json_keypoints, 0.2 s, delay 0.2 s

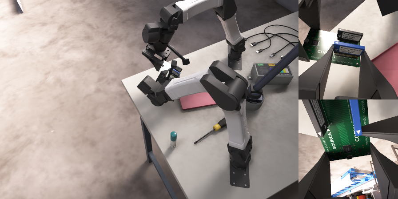R 417 -61 130, 36 -8 -93, 28 96 2, 69. L 355 -13 131, -11 -91 -40, -90 27 -35, 47. Camera 278 722 894, 16 -59 -79, -98 -19 -6
{"right": {"points": [373.9, -51.1, 241.7, 404.6, -103.6, 129.1, 429.4, -18.3, 131.2]}, "left": {"points": [368.9, 96.4, 179.8, 325.3, -3.6, 119.6, 385.2, -21.5, 143.1]}}

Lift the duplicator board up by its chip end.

{"right": {"points": [373.9, -50.1, 241.1, 404.6, -96.8, 127.9, 426.6, -21.1, 130.1]}, "left": {"points": [368.3, 96.0, 178.9, 328.2, -4.6, 120.0, 379.4, -20.1, 138.9]}}
